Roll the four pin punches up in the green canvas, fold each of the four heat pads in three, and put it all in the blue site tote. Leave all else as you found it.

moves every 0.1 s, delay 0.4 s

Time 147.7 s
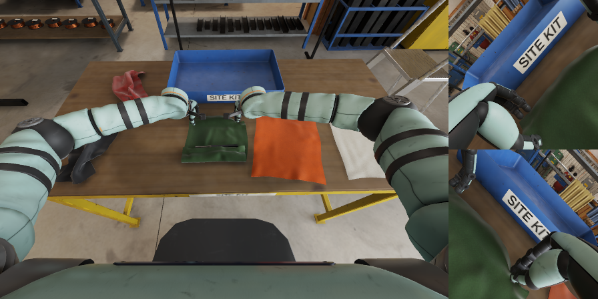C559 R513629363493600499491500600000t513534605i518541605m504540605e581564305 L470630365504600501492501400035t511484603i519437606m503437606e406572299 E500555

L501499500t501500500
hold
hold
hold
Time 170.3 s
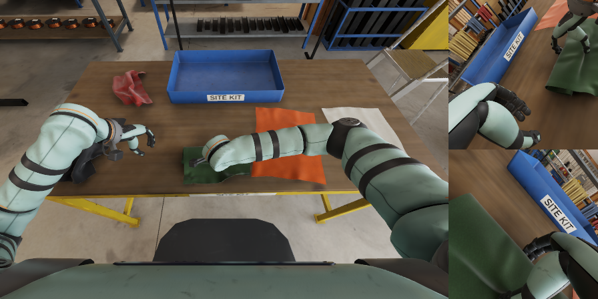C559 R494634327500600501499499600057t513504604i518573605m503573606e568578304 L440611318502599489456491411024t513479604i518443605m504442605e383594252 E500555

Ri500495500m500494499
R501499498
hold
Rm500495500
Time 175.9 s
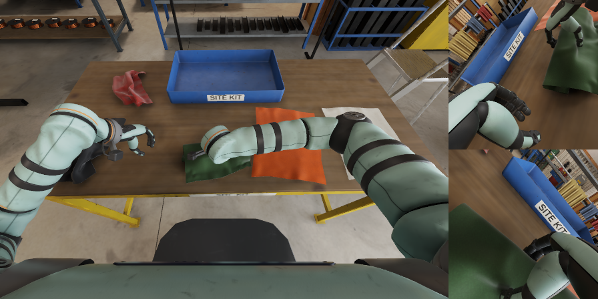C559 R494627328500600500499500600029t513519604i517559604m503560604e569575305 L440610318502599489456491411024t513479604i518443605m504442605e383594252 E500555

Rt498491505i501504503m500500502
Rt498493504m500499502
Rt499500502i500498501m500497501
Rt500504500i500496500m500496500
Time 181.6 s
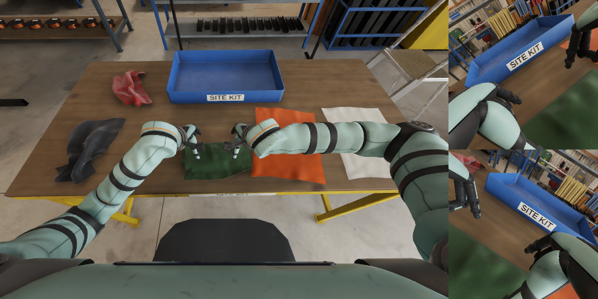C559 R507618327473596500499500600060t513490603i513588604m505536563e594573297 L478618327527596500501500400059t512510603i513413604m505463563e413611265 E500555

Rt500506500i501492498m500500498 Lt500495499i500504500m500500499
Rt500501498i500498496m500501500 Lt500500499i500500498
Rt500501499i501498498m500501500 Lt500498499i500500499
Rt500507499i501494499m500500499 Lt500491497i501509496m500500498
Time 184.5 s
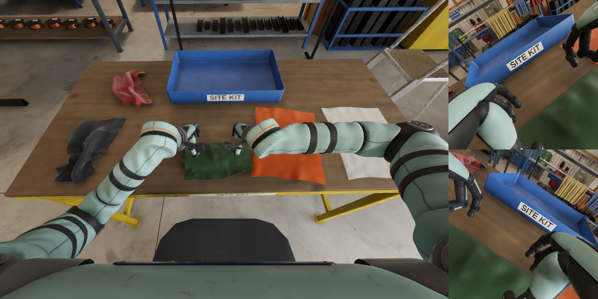C559 R507618327473596500499500600038t513505595i512574596m505536562e594573297 L478618327527596500501500400037t513495595i513427596m505463562e413611265 E500555

Rt500499501 Lt500501501
hold
hold
Rt500498502i500501502 Lt500502502i500498502
Rt501493504i501505504 Lt500507504i500495504
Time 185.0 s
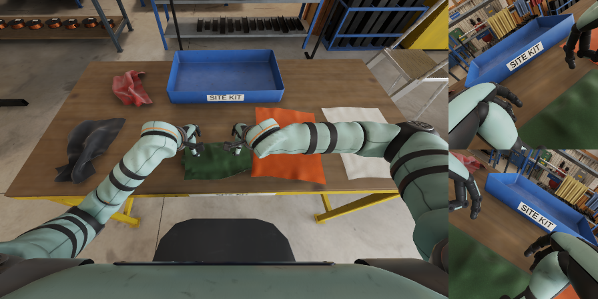C559 R507618327473596500499500600044t513501601i512579602m505536562e594573297 L478618327527596500501500400044t513499601i513421602m505463562e413611265 E500555

Rt502491502i501507502 Lt501510502i500493502
Rt501492500 Lt500507501i500495501
Rt499496499i500504499 Lt499504499i500496499
hold
Rt499499500
Lt500501500
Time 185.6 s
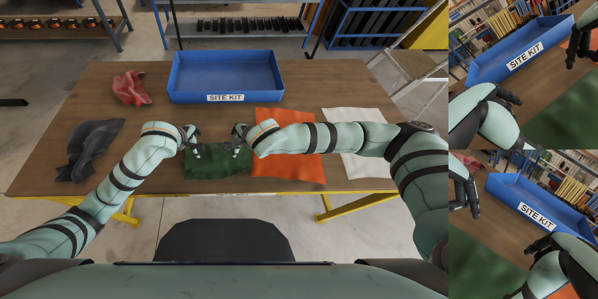C559 R507618327473596500499500600056t514493604i513586605m505536562e594573297 L478618327527596500501500400056t513508604i512414605m505463562e413611265 E500555

hold
hold
hold
hold
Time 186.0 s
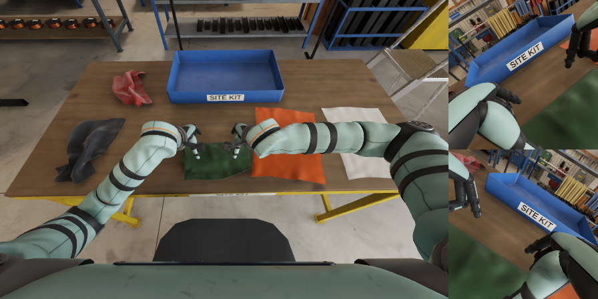C559 R507618327473596500499500600060t513490603i513589604m505536562e594573297 L478618327527596500501500400060t512510603i512411604m505463562e413611265 E500555

Le492494506
Le475478519
L500498500e465464529
Le467458531
Le472454530
Le477452529
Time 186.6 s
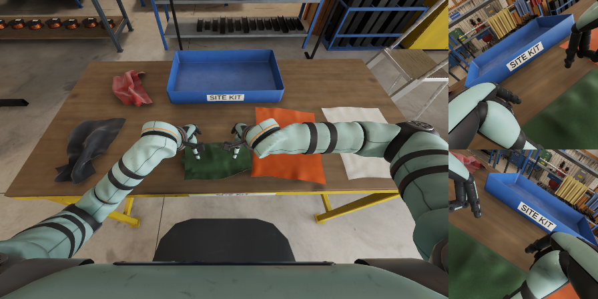C559 R507618327473596500499500600060t513490603i513589604m505536562e594573297 L478618327527596500501500400060t513511603i512411604m505463562e411610266 E500555

Le483451528
R500499499500500501500 Le489458523
L499498499
Le498492504
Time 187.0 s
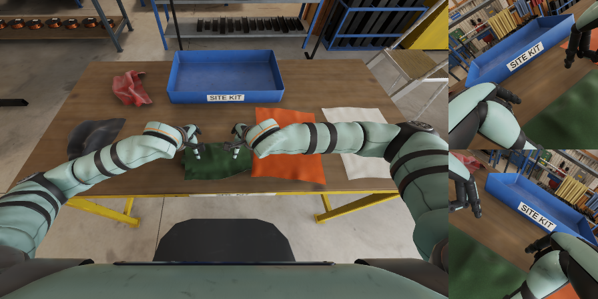C559 R507618327473596500499500600060t513490603i513589604m505536562e594573297 L478618327527596501501501400060t513511603i512411604m505463562e398593278 E500555

hold
hold
R500498498501500500500 L500499499501499500500
R501500498505501500500 L500501497505498500500
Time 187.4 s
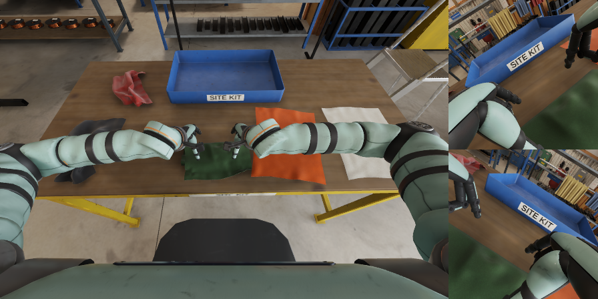C559 R507618327472596499499500600060t513490603i513589604m505536562e594573296 L478618327527596500501500400060t513511603i512411604m505463562e393577287 E500555

R501502497510502500500 L500503494509497500500
R501505495513503500500e498515493 L499505492513495500500
R501507494515503500500e497518491 L499507491515494500500
R501509495514503500500e498518490 L500509492513495500500
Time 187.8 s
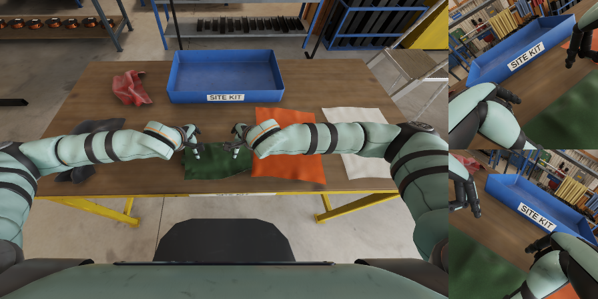C559 R507618327472596501499498600060t513490603i513589604m505536562e594573296 L478618327527596502502502400060t513511603i512411604m505463562e393576287 E500555

R501510495510502500500 L500510493510496500500
R501512496505501500500 L500512495506498500500
R500512496 L500513496502499500500
R500512497501500500500 L500512497
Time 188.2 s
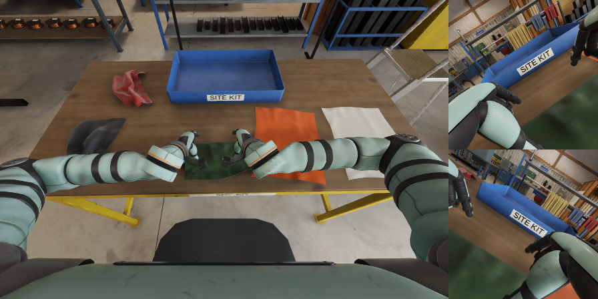C559 R508621326473594521503479598060t513490603i513589604m505536562e594580293 L478621324527594522509521403060t513511603i512411604m505463562e394584282 E500555

R500510498 L500510497e501502500
R500508497 L500508497
R501506498 L500505499
R501502499 L500502499
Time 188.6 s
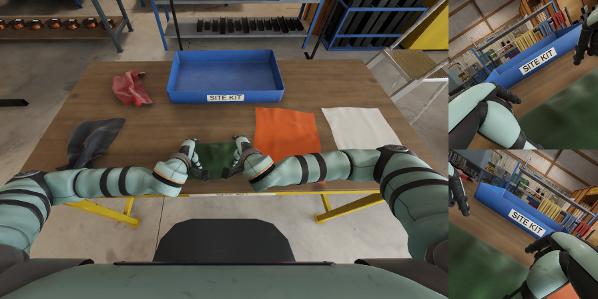C559 R508627325473592528504472596060t513490603i513589604m505536562e593585290 L477627323526592530512528405060t513511603i512411604m505463562e395590278 E500555

hold
hold
L501499499
R500499499
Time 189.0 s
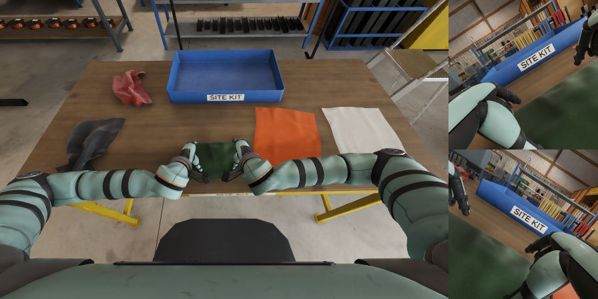C559 R508630325473592529504472596060t513490603i513589604m505536562e593587289 L477630322526592530512528405060t513511603i512411604m505463562e395591277 E500555

R500500499 L500499499
R500501499
L500499499
R500500497 L500500497
R500500495 L500500495
R500501493t500499500 L501499494
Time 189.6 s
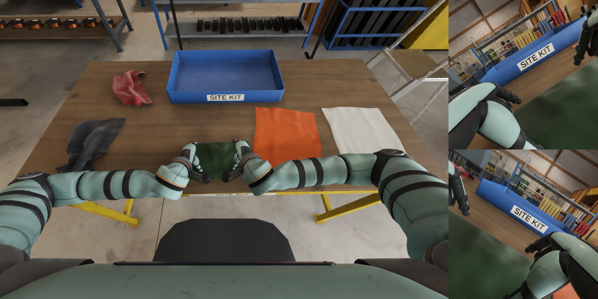C559 R508631324473592529504472596060t513490603i513589604m505536562e593587289 L477631322526592530512528405060t513511603i512411604m505463562e395591277 E500555

R500501493 L501499494
R501500494 L500499494
R500500494t499497499 L500500494
R500500494 L500500494
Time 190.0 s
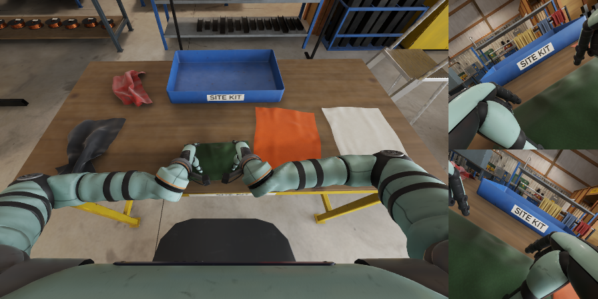C559 R508631323473592528504472596060t513491604i513589604m505536562e593588288 L477631321526592530512527405060t513510603i512411604m505463562e395592277 E500555

R500500494t498497499 L500500494
R500500494t498497499 L500500494
R500500494t498497499 L501500494
R500500494 L501500494t499502499
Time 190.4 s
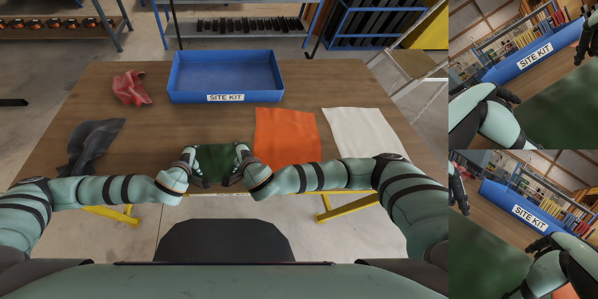C559 R508631321473592528504472596059t514491604i513589604m505536562e593589287 L477631319526592530512528405060t513510603i512411604m505463562e395593275 E500555

R500500494t498497499 L500500494
hold
R500500498 Lt499502499
hold
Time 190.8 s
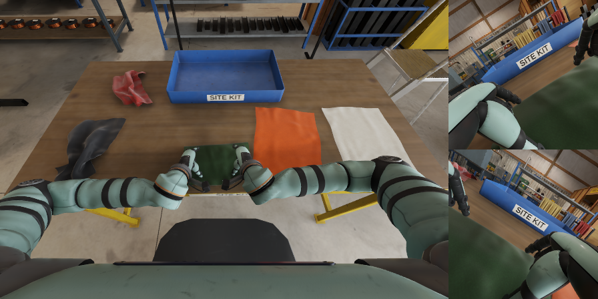C559 R508631319473592528504472596060t513490603i513589604m505536562e593590286 L478631317526592530512527405059t513509604i512411604m505463562e395594274 E500555

L501499499t498502499
hold
Rt498498499
hold
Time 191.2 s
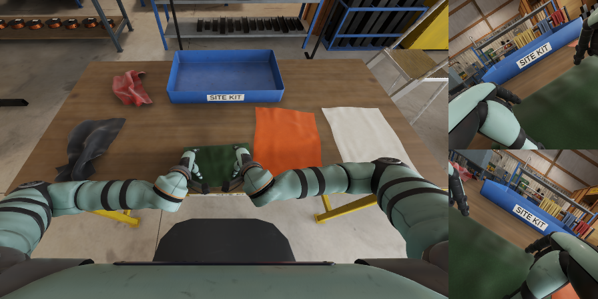C559 R508631318473592528504472596061t513489603i513589604m505536562e593591285 L477631316526592529512527405060t514510603i512411604m505463562e395594273 E500555

Lt499501499
hold
Lt499501499
Rt498499500 Lt499502498
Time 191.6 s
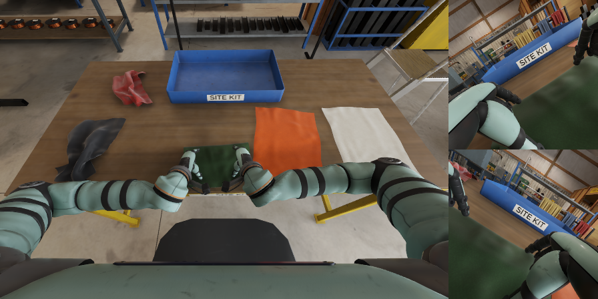C559 R508631318473592528504472596062t513489603i513589604m505536562e593591285 L478631316526592530512527405061t513511603i512411604m505463562e395595273 E500555

Lt499503498
Rt498500500 L500499499
Lt499502499
hold
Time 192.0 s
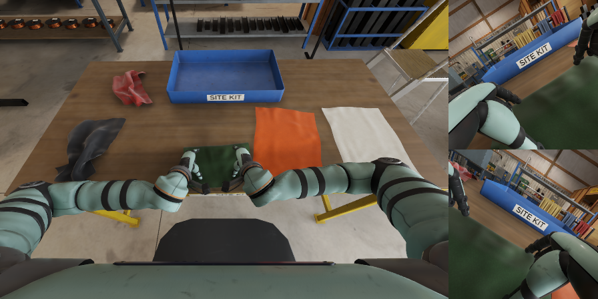C559 R508631318473592528504472596062t513488603i513589604m505536562e593591285 L478631316526592530512527405061t513511602i512411604m505463562e395595273 E500555

R500499499 L500498500
R500496500500499501500t499501500 L500495501
R500492502499498501500 L501491502499500500500t500500501
R500490505497498500500 L501490505497500501500t501498502
R499491508494497500500t501500500 L500491508495500501500t501497503
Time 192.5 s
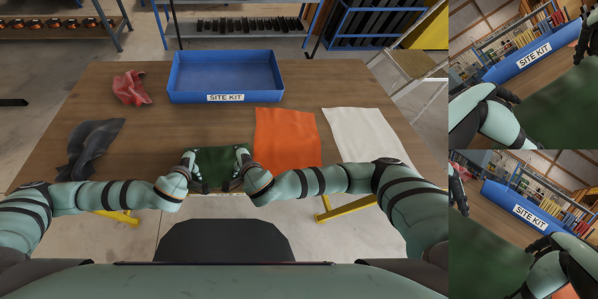C559 R508631318473592528504472596062t512488603i513589604m505536562e593591285 L477631316526592530512527405064t512514600i512411604m505463562e395595273 E500555

R498495511492496500500 L501495511493501500500
R498498514491496499500e500478515 L502498514491502499500t501498501e500485516
R498499514490496499500 L502498515490502499500e500483517
R499500512490497500500 L501499513490502499500e501485515
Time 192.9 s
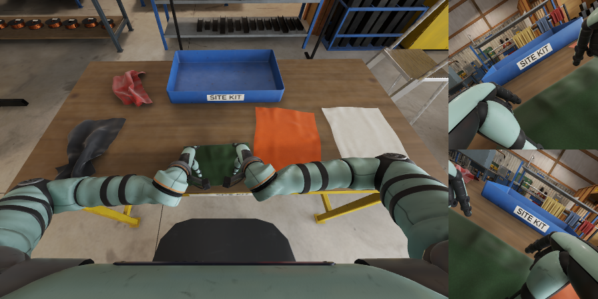C559 R508628320472593524502476597061t511489603i513589604m505536562e594589287 L478628318525593527512524404063t512513602i512411604m505463562e395594275 E500555

R499502507492498500500 L501501508492502499500
R499504503494498500500 L501503503494501500500
R500507501496498500500 L501507500496501500500
R500509499498499499500 L501510499498501500500
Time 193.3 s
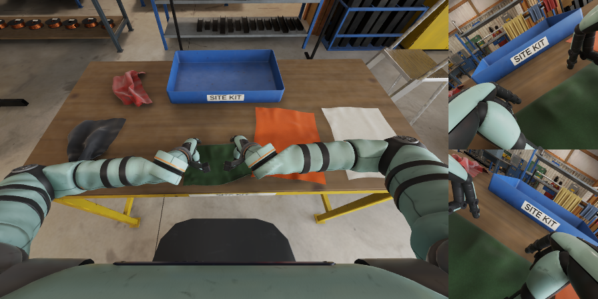C559 R507628325472596508496490599061t512489603i513589604m505536562e594580293 L478628323526596513510510401060t513511603i512411604m505463562e395588280 E500555

R500508499499500499500 L500509499499500500500
R500506499499500500500 L500506499499500500500
R500503499 L500503500
hold
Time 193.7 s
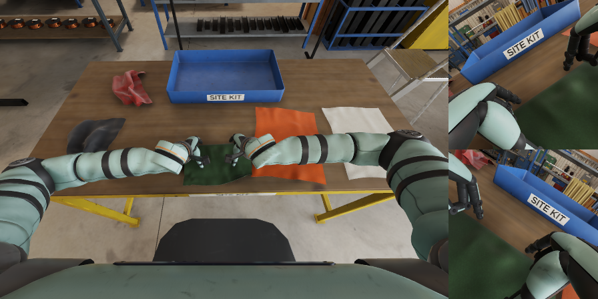C559 R506631327472596499493499600061t512489603i513589604m505536562e594577294 L479631325527596504508502400060t513511603i512411604m505463562e396586283 E500555

hold
hold
R500499499
L500499499
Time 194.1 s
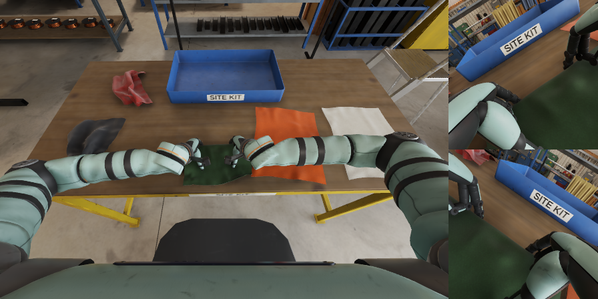C559 R506634327472596498493500600061t512489603i513589604m505536562e593579294 L479634325527596503508501400060t513511603i512411604m505463562e396587283 E500555

R500500499
hold
R500500499 L500499499
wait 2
R500500499 L500500499
Rt501500500
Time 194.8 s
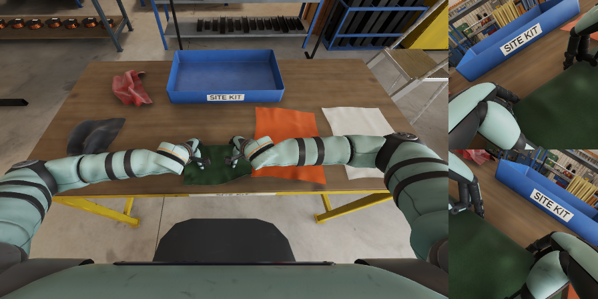C559 R506635327472596498493500600061t512489603i513589604m505536562e593579294 L479634325527596503507501400060t513511603i512411604m505463562e396587283 E500555

hold
Lt499500500
Rt500501500
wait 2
Rt500509501i500495501 Lt499491501i500505502
Rt500512498i500490499 Lt500488497i500510499
Rt499511497i500488495 Lt500487494i500511495
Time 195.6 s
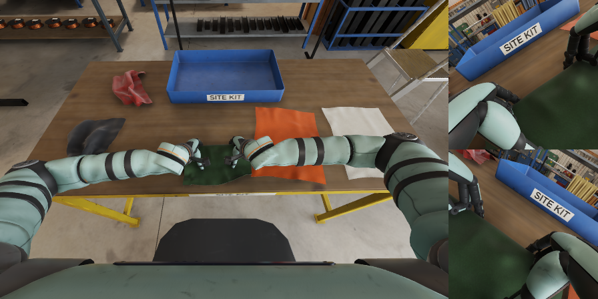C559 R506635327472596498493500600061t513489603i513589604m505536562e593579294 L479634325527596503508501400060t513511603i512411604m505463562e396587283 E500555

Rt499508495i500490492 Lt500493495i500507495
Rt499505495i500495494 Lt500496495i500504494
Rt500505499i500498500 L500499499t500496499i501503500
Rt500511498i500491500m500500498 Lt500489498i501511499m500500498
R501499498t501515497i501485498m500500497 Lt500484497i501516498m500500497
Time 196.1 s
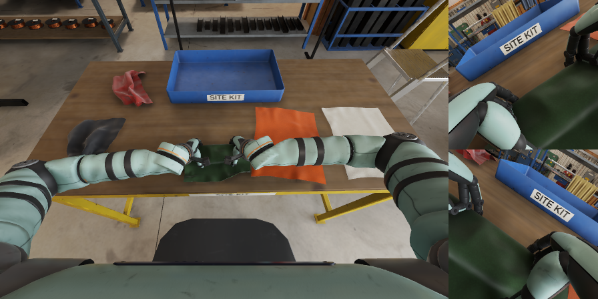C559 R506635327472596498493500600047t514499602i513580604m505536562e593579294 L479634325527596503508501400045t513500602i512421604m505463562e396587283 E500555

R501500499 Lt500486498
Rt500510498i501489498m500500497 L500500499m500500497
R500501500t500508499i501492499m500500497 Lt500494500i500506500m500500497
Rt499506500i500494500 L500501499t500499500i500501500
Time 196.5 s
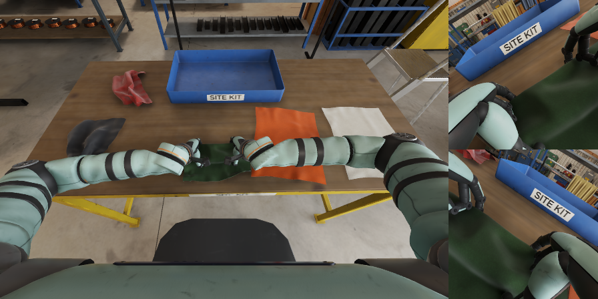C559 R506635327472596498493500600037t513505598i513574600m505536562e593579294 L479635325527596503507501400038t513495598i513425600m505463562e396587282 E500555

R500499499t499505500i500496500m500500497 L500500499m500500497
Rt499503500i500497500 Lm500500499
R500500499t499501499i500499499m500500498 Li500503500
Rt499500499i500500499m500500498 Lt500496499i500504500m500500499
